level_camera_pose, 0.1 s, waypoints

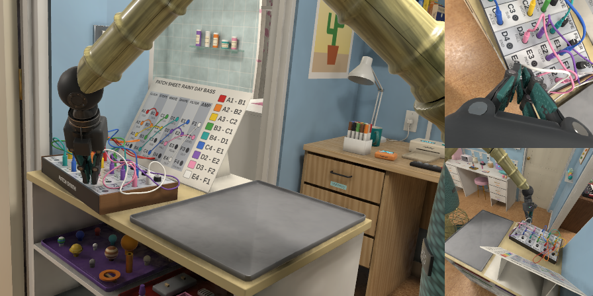R -278 314 1000, -3 88 47, 100 1 5, 6. Base. Camera 1217, 2 23 97, 100 -8 0
R430578500497588547600501505006 B500500500

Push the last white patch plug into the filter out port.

R430581500497589545600501505000
